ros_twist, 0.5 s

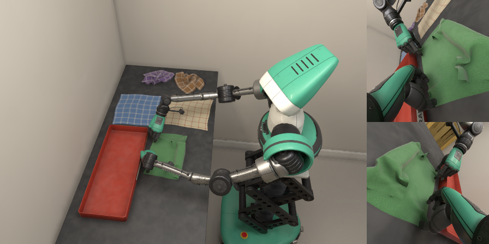R 648 -99 865, 26 0 -97, 9 100 2, 31, tips 15 14 124, 16 76 125, 6 44 73, -10 40 65, -21 39 58. L 652 96 865, 26 1 -97, -9 100 -2, 32, tips 14 -13 124, 15 -76 125, 6 -44 73, -10 -40 65, -22 -39 59. Base. Camera 352 1015 2229, 9 -67 -74, -99 -12 0

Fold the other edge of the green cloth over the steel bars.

right_twist: {linear: {x: 0.000, y: 0.001, z: 0.000}, angular: {x: 0.00, y: 0.00, z: 0.00}}
right_gripper: {position: 0.030}
right_thumb: {thumb_x: -0.001, thumb_y: -0.016, thumb_z: 0.004}
right_index: {index_x: -0.002, index_y: 0.008, index_z: 0.002}
right_middle: {middle_x: 0.000, middle_y: 0.000, middle_z: 0.005}
right_ring: {ring_x: 0.000, ring_y: 0.000, ring_z: 0.005}
right_little: {little_x: -0.001, little_y: -0.001, little_z: 0.004}
left_twist: {linear: {x: 0.001, y: -0.001, z: 0.000}, angular: {x: 0.01, y: -0.01, z: 0.00}}
left_gripper: {position: 0.028}
left_thumb: {thumb_x: -0.001, thumb_y: 0.013, thumb_z: 0.003}
left_index: {index_x: 0.000, index_y: -0.007, index_z: 0.003}
left_middle: {middle_x: 0.000, middle_y: 0.000, middle_z: 0.001}
left_ring: {ring_x: 0.000, ring_y: -0.002, ring_z: 0.004}
left_little: {little_x: 0.001, little_y: 0.001, little_z: 0.002}
cmd_vel: {linear: {x: 0.000, y: 0.000}, angular: {z: 0.000}}
